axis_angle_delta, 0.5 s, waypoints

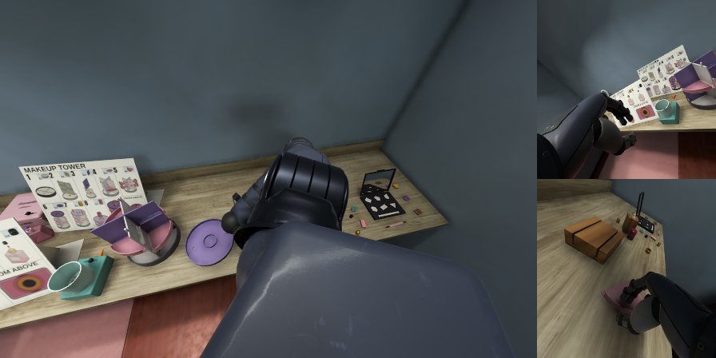R 191 -391 33, 8 -16 -98, -90 -44 0, 24, tips 15 27 124, 24 66 126, 6 67 125, -10 40 66, -21 39 60. L 510 200 361, 37 -21 -90, -78 46 -43, 22, tips 15 -29 124, 24 -65 125, 6 -65 125, -10 -41 66, -21 -39 60. Base. Head -73 50. Camera 72 -74 760, 18 -62 -76, -96 -29 0

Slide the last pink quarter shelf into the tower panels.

right position: 0.0 0.0 -1.2; gripper: 1.9; thumb: 0.0 0.4 0.0; index: 0.0 -0.5 0.0; middle: 0.0 -0.4 0.0; ring: 0.0 0.0 0.0; little: 0.0 0.0 0.0
left position: 0.0 0.0 0.0; thumb: 0.0 0.0 0.0; index: 0.0 0.0 0.0; middle: 0.0 0.0 0.0; ring: 0.0 0.0 0.0; little: 0.0 0.0 0.0
base: 0.0 0.0 0.0
